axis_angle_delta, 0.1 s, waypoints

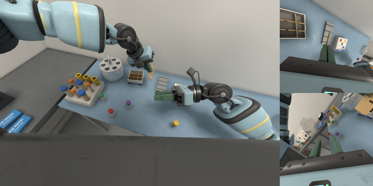R 391 -67 163, 5 97 -25, 77 -20 -61, 35. L 555 -40 156, 12 -51 -85, -23 -85 48, 2. Base. Head 1 57. Camera 184 2 497, 55 1 -84, 3 -100 0

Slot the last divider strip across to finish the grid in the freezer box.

right position: -1.3 8.1 -2.3; rotation: -0.85 -0.45 0.27 20.6
left position: 4.7 6.3 -3.3; rotation: 0.96 0.26 0.13 21.6; gripper: 0.0
base: 0.0 0.1 0.0
head: 0.3 0.0
